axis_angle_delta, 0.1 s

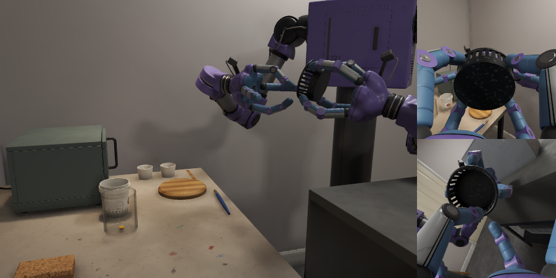R 477 -93 354, 5 99 -10, -3 -10 -99, 20, tips 0 -20 179, 146 0 157, 0 20 179, -144 0 160. L 481 -13 385, -3 -97 26, -70 21 69, 95, tips 0 56 179, 61 0 179, 0 -58 179, -54 0 179. Camera 1424 273 440, -81 -54 -21, -56 83 -1

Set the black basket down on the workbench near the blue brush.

right position: 0.3 1.4 -0.4; rotation: 0.82 0.28 0.51 0.1; thumb: 0.0 0.0 0.0; ring: -0.3 0.0 -0.3
left position: 0.0 0.0 0.0; gripper: 8.1; thumb: 0.0 -1.1 -0.2; index: -1.5 0.0 -0.3; middle: 0.0 1.7 -0.4; ring: 1.5 0.1 -0.4
